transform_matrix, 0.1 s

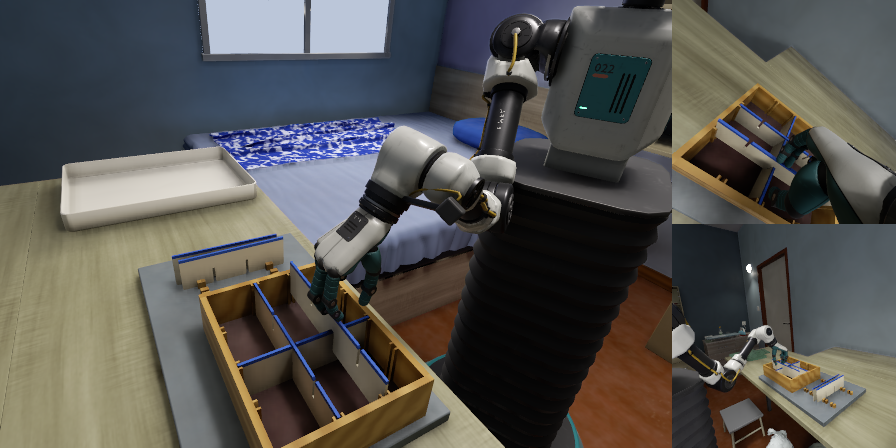R 561 -214 134, -6 4 -100, 90 -43 -7, 33, tips 15 21 124, 23 68 125, 6 70 125, -10 40 66, -21 40 59. Base. Camera 951 7 512, -74 -47 -48, -56 82 5
matrix: 0.431 0.900 -0.060 0.561 0.902 -0.430 0.037 -0.214 0.008 -0.070 -0.998 0.134; gripper: 0.033; thumb: 0.015 0.021 0.124; index: 0.023 0.068 0.125; middle: 0.006 0.070 0.125; ring: -0.010 0.040 0.066; little: -0.021 0.040 0.059
base: 0.000 0.000 0.000

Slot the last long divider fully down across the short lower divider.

matrix: 0.431 0.898 -0.086 0.558 0.902 -0.429 0.043 -0.213 0.001 -0.096 -0.995 0.111; gripper: 0.039; index: 0.024 0.076 0.126; middle: 0.006 0.074 0.127; little: -0.022 0.040 0.058
